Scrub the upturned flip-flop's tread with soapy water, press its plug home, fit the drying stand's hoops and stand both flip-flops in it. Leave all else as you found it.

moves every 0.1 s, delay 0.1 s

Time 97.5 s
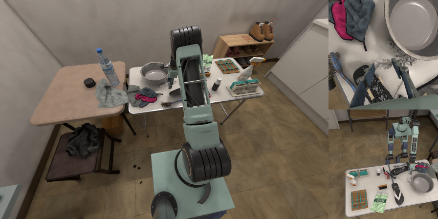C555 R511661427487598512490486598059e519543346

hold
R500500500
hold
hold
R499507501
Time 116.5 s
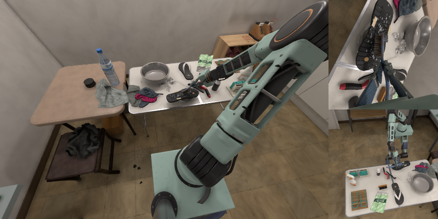C555 R557647408466581548428445542009e579525314

R502501495
R501501498
R501499499
R501493500
R500486499
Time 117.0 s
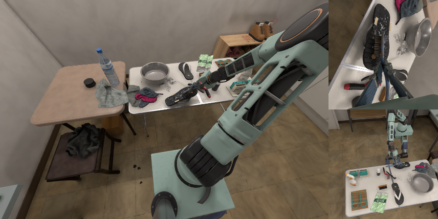C555 R558647406466581548428445542009e580525314

R500480499
R498477500
R488482502501502502500
R476489505503504503500
R468495507504505504500
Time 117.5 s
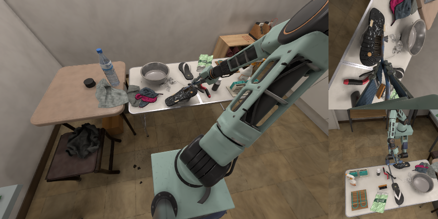C555 R556637406465580549429444542009e575519310

R463498509505505504500
R460500509506505505500
R460500508505506505500
R460498508505506505500
R462498509505506505500
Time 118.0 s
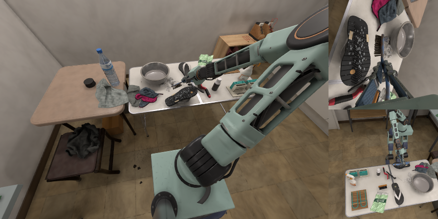C555 R534636411466572560439434545009e586528310

R469498508505505504500
R476498506504503503500
R485499503503502502500
R492500502
hold
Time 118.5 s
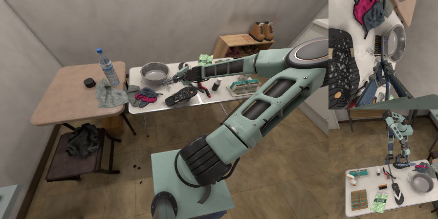C555 R521635414467567567446429544009e595540313

R499500500
hold
hold
hold
R501503500492513510500e502506502
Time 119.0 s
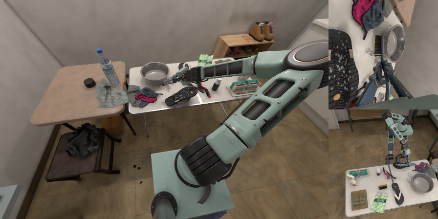C555 R520635414467566567446428544009e595541313

R502506500485527519500
R502508501483533522500
R501507502483533520500
R501509503484533519500
R500509504485534518500e496514516
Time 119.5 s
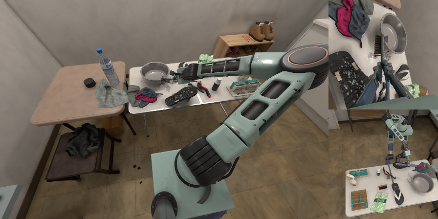C555 R521639415476575562501437577009e594546318

R500510504486536517500e495516517
R500509504487537516500e491513518
R500509504489536514500e488510519
R499509504490538513500e485509521
R499509504491538512500
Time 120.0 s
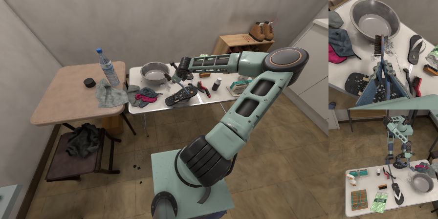C555 R521644417491585553568467565009e589553329

R499508503492539511500
R500507502494539509500
R500506502495540507500e476506520
R501505502497540506500e476507519
R501504501498541505500e476505517
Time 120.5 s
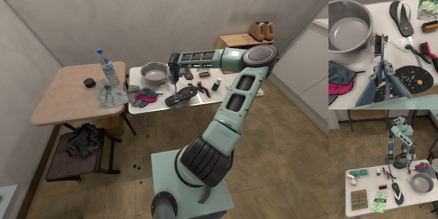C555 R521648418508591541599486510009e580556337

R502502500500542504500e475504516
R502501499501540503500
R502500498502532502500
R503499498502525501500
R502499499502515500500
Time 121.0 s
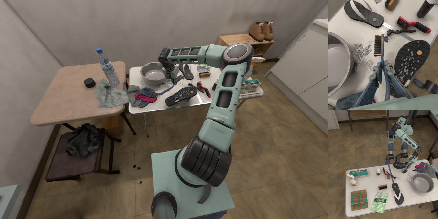C555 R521649418527593527581494442009e568558345

R501499500501508500500
R500499500500503500500
hold
R500500500
R500500500500500500500
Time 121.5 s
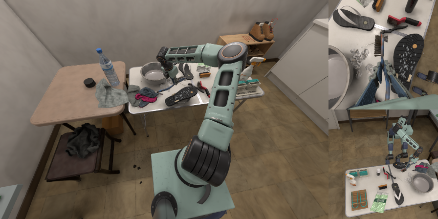C555 R522649418530592523571494430009e565558346

hold
hold
R499510500
R498520500
R497529500e499518506
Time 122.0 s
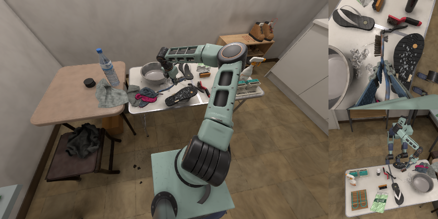C555 R522652418530592523571494430009e564560347

R497533500
R500534502
R504530504
R506525504
R505519504
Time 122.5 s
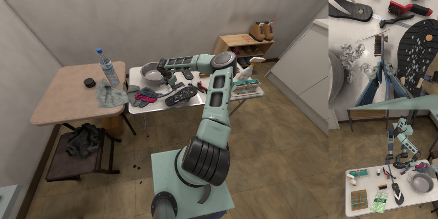C555 R522669419531592523571494430009e563570350

R503512503
R502506501
hold
hold
hold
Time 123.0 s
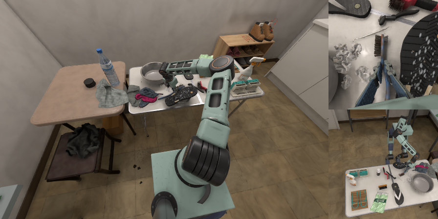C555 R523673420529593523571495430009e563572351

R500501500501500499514
hold
hold
hold
hold
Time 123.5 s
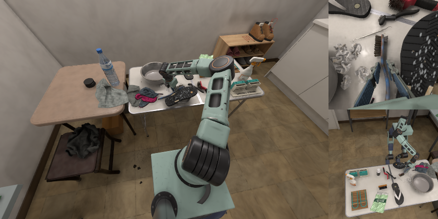C555 R523674420530593523571495430023e563572351

hold
R499495500
R497485498
R495474496e502487497
R493466494e502484496
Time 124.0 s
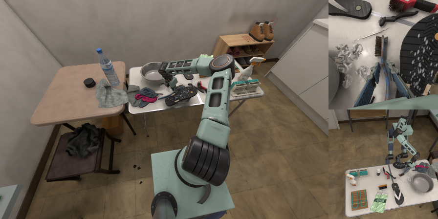C555 R522669419530592524571495430023e563568350

R490463492501506501489
R485464491504518502500
R486469481504524504478
R494479465502524505500
R499486461500519505500
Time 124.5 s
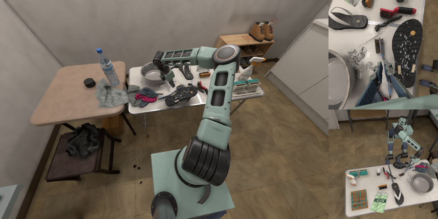C555 R516651411531593520551501414000e563557347

R494490468497513504500e508493494
R491494480496508503500
R492496490496504502500
R495498497
hold
